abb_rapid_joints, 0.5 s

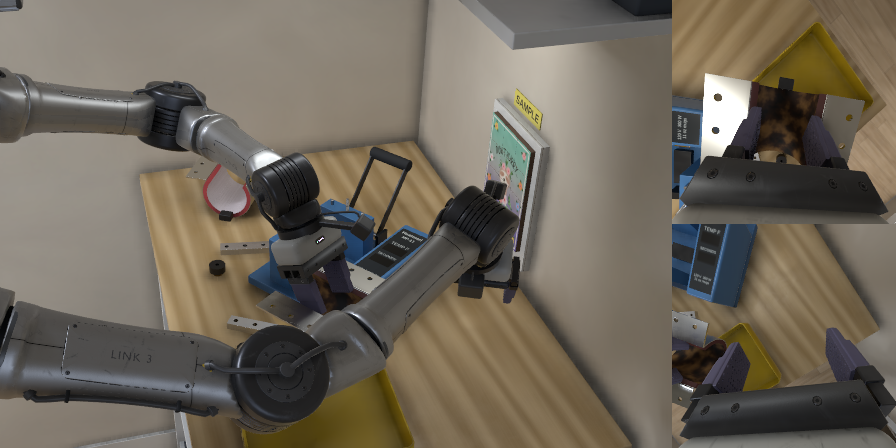R joints 70 11 -52 54 -111 79 -33, 715 -56 235, 20 44 -88, 91 -41 0, 94. L joints 66 29 -76 104 -119 72 20, 533 29 182, 27 -35 -90, -79 -61 0, 53. Torso joints 523. Camera 275 -979 1003, 21 80 -56, 97 -25 2
T_ROB_R: MoveAbsJ [69.9,11.1,-52.3,54.5,-110.7,79.1,-33.1], vmax, fine, tool0;
T_ROB_R: g_MoveTo 93.9;
T_ROB_L: MoveAbsJ [66.0,28.7,-75.8,104.3,-118.6,72.4,20.0], vmax, fine, tool0;
T_ROB_L: g_MoveTo 53.1;
Set_torso [523.1];

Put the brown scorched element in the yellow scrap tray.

T_ROB_R: MoveAbsJ [69.9,11.0,-52.3,54.4,-110.7,79.0,-33.1], vmax, fine, tool0;
T_ROB_L: MoveAbsJ [63.2,17.2,-79.4,99.1,-126.6,72.3,26.8], vmax, fine, tool0;
T_ROB_L: g_MoveTo 56.3;
